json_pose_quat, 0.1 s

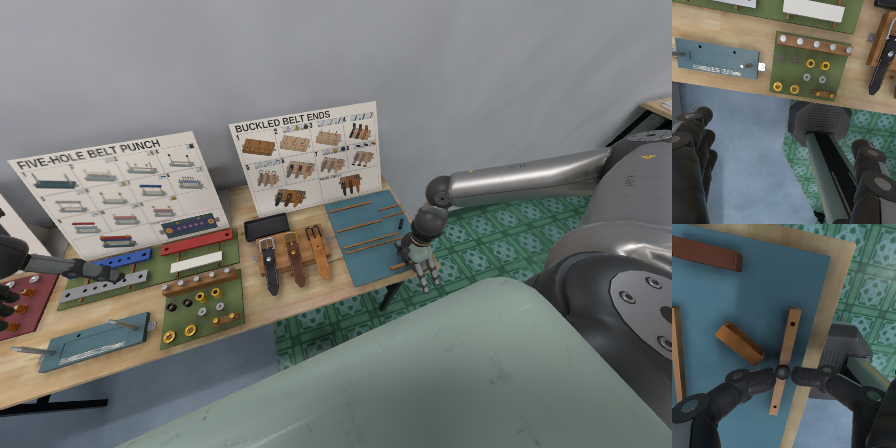R 339 -371 22, -2 0 -100, -98 -18 2, 12, tips 0 -16 129, 23 102 129, 0 14 131, -23 103 129. L 400 338 347, 0 0 -100, 0 -100 0, 126, tips 0 76 145, 23 -74 147, 0 -74 147, -23 -74 147. Base. Head -22 54. Camera 122 -28 701, 54 -22 -81, -37 -93 0
{"right": {"position": [0.339, -0.371, 0.022], "rotation": [0.007, 0.769, -0.639, -0.007], "gripper": 0.012, "thumb": [0.000, -0.016, 0.129], "index": [0.023, 0.102, 0.129], "middle": [0.000, 0.014, 0.131], "ring": [-0.023, 0.103, 0.129]}, "left": {"position": [0.400, 0.338, 0.347], "rotation": [0.000, -1.000, 0.000, 0.001], "gripper": 0.126, "thumb": [0.000, 0.076, 0.145], "index": [0.023, -0.074, 0.147], "middle": [0.000, -0.074, 0.147], "ring": [-0.023, -0.074, 0.147]}, "base": [0.000, 0.000, 0.000], "head": [-0.384, 0.943]}

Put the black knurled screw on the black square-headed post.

{"right": {"gripper": 0.004, "thumb": [0.000, -0.012, 0.129], "index": [0.023, 0.101, 0.130], "middle": [0.000, 0.009, 0.131], "ring": [-0.023, 0.102, 0.129]}, "left": {"position": [0.399, 0.338, 0.347]}, "head": [-0.381, 0.944]}
